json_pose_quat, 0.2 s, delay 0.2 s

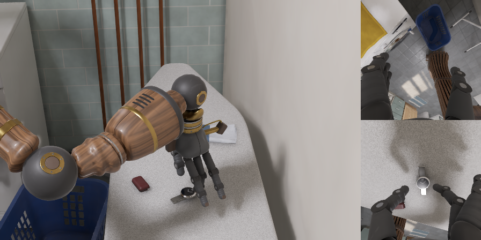R 473 -578 929, 1 1 -100, -27 -96 -1, 51, tips 0 -35 145, 23 102 129, 0 34 147, -23 103 129. L 436 370 1169, 0 0 -100, 0 -100 0, 126, tips 0 76 145, 23 -74 147, 0 -74 147, -23 -74 147. Camera -300 -1264 1755, 62 57 -54, 67 -74 -1
{"right": {"position": [0.473, -0.578, 0.929], "rotation": [0.005, -0.990, 0.138, -0.002], "gripper": 0.051, "thumb": [0.000, -0.035, 0.145], "index": [0.023, 0.102, 0.129], "middle": [0.000, 0.034, 0.147], "ring": [-0.023, 0.103, 0.129]}, "left": {"position": [0.436, 0.370, 1.169], "rotation": [0.000, 1.000, 0.000, 0.000], "gripper": 0.126, "thumb": [0.000, 0.076, 0.145], "index": [0.023, -0.074, 0.147], "middle": [0.000, -0.074, 0.147], "ring": [-0.023, -0.074, 0.147]}}

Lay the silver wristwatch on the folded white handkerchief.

{"right": {"position": [0.468, -0.584, 0.905], "rotation": [0.001, -0.990, 0.143, -0.001], "gripper": 0.052, "thumb": [0.000, -0.036, 0.145], "index": [0.023, 0.103, 0.129], "ring": [-0.023, 0.102, 0.129]}, "left": {"position": [0.435, 0.370, 1.169], "rotation": [0.000, 1.000, -0.001, 0.000]}}
